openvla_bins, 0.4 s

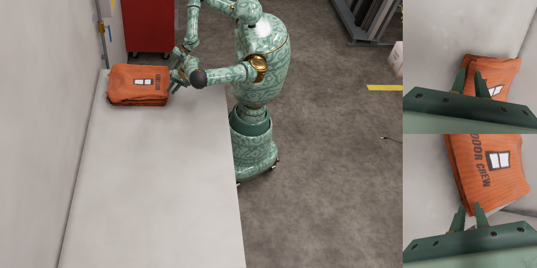R -177 -399 2309, -59 69 42, -80 -40 -45, 22. L -172 -247 2177, -58 64 50, -81 -38 -44, 22. Base. Camera 1563, 5 -67 -75

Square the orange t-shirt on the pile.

142 122 122 127 136 120 52 141 122 121 129 137 121 51 128 128 128
